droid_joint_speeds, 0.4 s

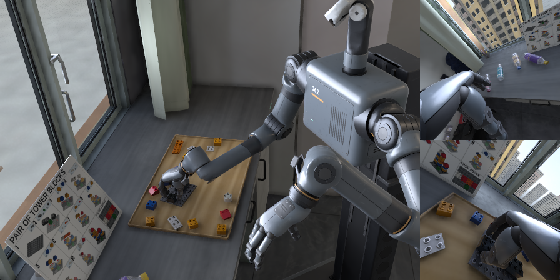R joints 1 20 -13 90 -16 -68 70, 540 -371 40, 5 -1 -100, 66 -75 4, 37, tips 16 20 123, 26 74 125, 6 74 124, -13 42 57. L joints 17 62 7 131 58 -97 36, 511 326 424, 0 0 -100, -100 0 0, 96, tips 17 13 122, 29 -106 123, 6 -107 125, -18 -107 121. Torso joints 735. Base. Camera 899 954 1240, -31 -76 -58, -91 42 -7

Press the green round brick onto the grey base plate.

[-0.34, 0.00, 0.15, 0.52, -0.03, -0.27, -0.04, 0.49, 0.000, -0.005, 0.000, 0.000, 0.005, 0.000, 0.000, 0.004, 0.000, 0.001, -0.003, 0.015, -0.01, 0.00, 0.01, 0.01, 0.00, 0.00, 0.00, 0.00, 0.000, 0.000, 0.000, 0.000, 0.000, 0.000, 0.000, 0.000, 0.000, 0.000, 0.000, 0.000, 0.000, 0.000, 0.000, 0.000]
